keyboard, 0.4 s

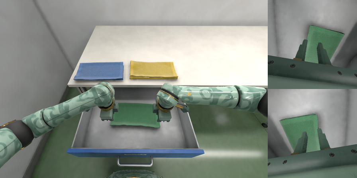R 130 547 245, -1 100 3, 0 3 -100, 28. L -115 546 251, 1 100 4, 0 -4 100, 28. Base. Head 0 52. Camera 1322, 0 79 62, 100 0 0

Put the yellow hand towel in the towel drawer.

R> r7 w6 z16 L> d1 r7 w6 z16
